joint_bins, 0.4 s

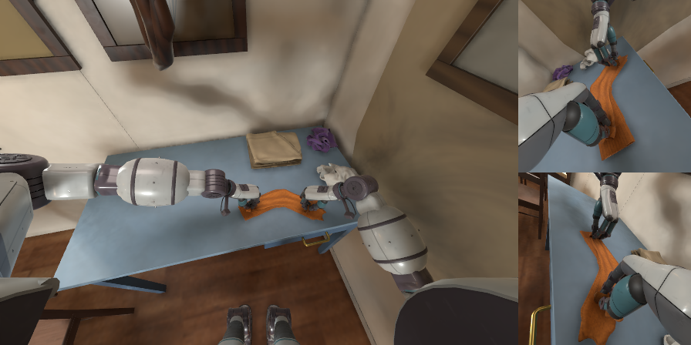R joints 2 32 -5 117 57 -77 -42, 458 -228 832, -1 0 -100, 49 87 0, 0, tips 22 53 151, 29 73 154, 5 67 152. L joints 73 48 -106 117 43 -34 24, 464 43 831, -1 1 -100, -45 89 1, 0, tips 20 -52 151, 28 -70 155, 6 -66 153. Torso joints 568. Base. Head 0 52. Camera 102 0 1541, 61 0 -79, 0 -100 0

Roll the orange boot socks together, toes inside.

124 128 128 131 127 129 129 0 128 128 128 128 128 128 128 128 128 126 129 129 132 124 125 131 0 128 128 128 128 128 128 128 128 128 128 128 128 128 128 128
